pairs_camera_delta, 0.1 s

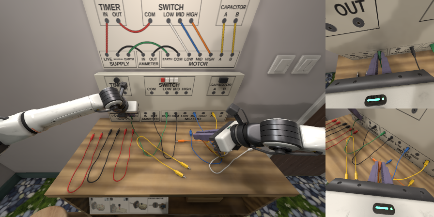R 153 117 475, -43 22 87, 80 -34 49, 12. L -177 34 620, -1 27 96, 100 0 1, 12. Base. Head 1 35. Camera 1323, 0 -82 -57

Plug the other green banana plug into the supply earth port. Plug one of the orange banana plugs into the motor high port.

R: position x=+36 y=-19 z=+6 rotation rx=+0.0 ry=+12.3 rz=+8.6 grip=-12 | L: position x=+0 y=-1 z=+2 rotation rx=+0.4 ry=+0.0 rz=-0.1 grip=-12 | base forward=+0 left=+0 turn_left=+0.0
